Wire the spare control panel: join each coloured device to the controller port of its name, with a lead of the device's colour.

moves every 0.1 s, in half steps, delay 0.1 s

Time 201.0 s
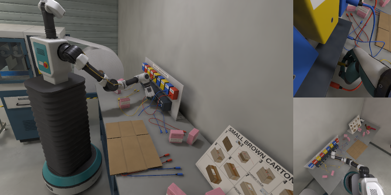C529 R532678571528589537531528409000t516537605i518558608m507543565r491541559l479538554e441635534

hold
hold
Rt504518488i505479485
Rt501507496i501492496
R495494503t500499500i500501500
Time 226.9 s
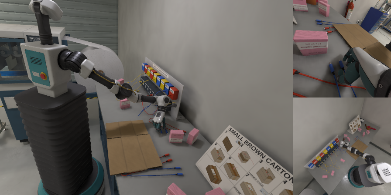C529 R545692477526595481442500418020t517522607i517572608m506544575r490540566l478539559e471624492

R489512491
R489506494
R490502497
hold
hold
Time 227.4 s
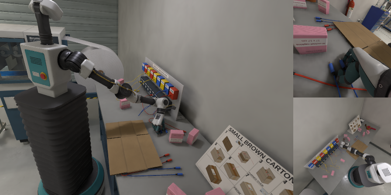C529 R545695477527594481442501418021t517522606i517572607m506544575r490540566l478539559e470625493

Rt500505500i500495500
hold
hold
Ri500495500
hold
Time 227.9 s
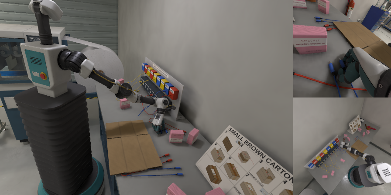C529 R544695477527594481442501418015t517526606i517567607m506544575r490540566l478539559e470624493

Rt500502500i500496500
Rt500503500i500496500
Rt500503501i500496501
Rt500504501i500496501
Rt500499500i501495500
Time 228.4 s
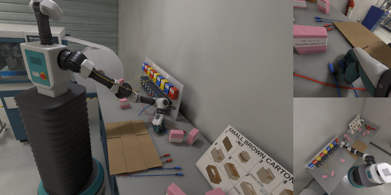C529 R544695476527594481442500418009t518529606i518562608m506544575r490540566l478539559e470624493

Rt500505498i501495497m500500499r500500499
Rt501516492i503486491m500500497r500500497l501500498
R493498499t503526486i505480485
Rt503523487i504481487m500500497r500500497l501500497
Rt503519491i504482489m500500497r500500497
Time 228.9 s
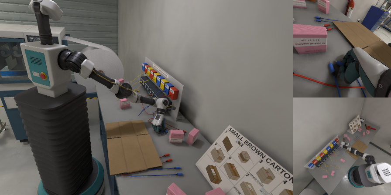C529 R544696476527594481442500418000t517535604i519556605m506544572r491540564l479539558e470624494

Rt502515493i503485492m500500497l501500498
Rt503517491i504482489m500500497r499500497l500500498
Rt504520488i505480486m500500497l500500498
Rt504523485i505478483m500500497r500500497l500500498
Rt505524484i506477482m500500497r500501497l500501498
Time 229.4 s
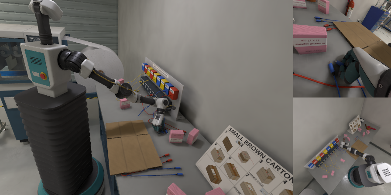C529 R544696476527594481442500418000t517536604i519557607m506544568r490540560l479540554e470624494

Rl501498500
Rt504523484
hold
Rl501500501
hold
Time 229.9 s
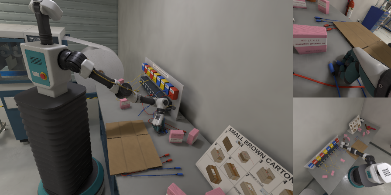C529 R544696476527594481442500418000t517536604i519557607m506544565r490541558l479538554e470624494

hold
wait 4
R502490494497494498500
R509482489497486495500
R507472491492476494500
R502464494489468494500
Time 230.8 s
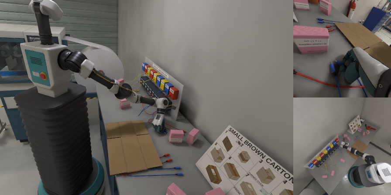C529 R546695476529594481446500416000t517537604i519557607m506544565r490541558l480538554e470626490

R499452507486460492500
R500438523484456488500
R509422540482456484500
R523408548483460479500
R532400553484464478500
